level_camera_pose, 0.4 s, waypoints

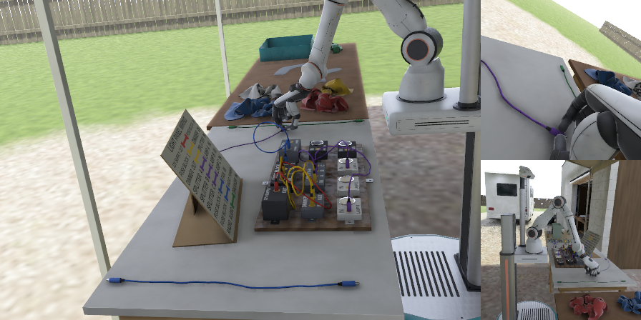R 117 678 2041, -8 99 -7, -68 0 73, 0, tips 24 52 154, 26 79 156, 9 64 89, -14 60 80, -31 60 72. Base. Camera 687, -4 36 93, 99 11 0
R529670760492599493432500573000t500500500i500500500m500500500r500500500l500500500 B500500500

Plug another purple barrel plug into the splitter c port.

R529671760492599492432500573000t501504498i501496498l501500500
